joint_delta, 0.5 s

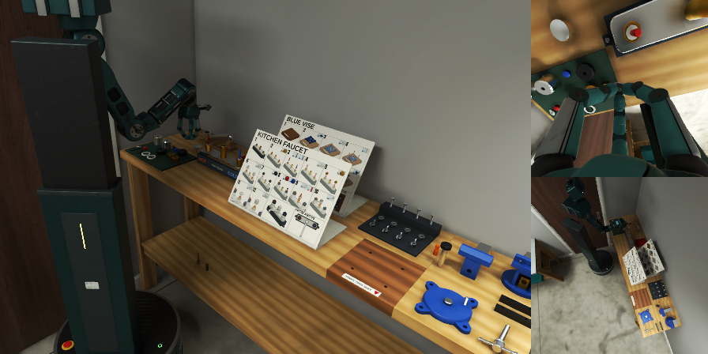R joints 51 16 108 29 -95 141, 379 -287 137, 0 0 -100, -100 4 0, 9, tips 0 -13 152, 11 6 152, -11 6 152. Torso joints 833. Base. Camera -1285 -526 791, 89 -6 -45, -4 -100 5

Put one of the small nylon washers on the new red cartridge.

R542626362518494465491t500513493i483490489m518490489 B500500500
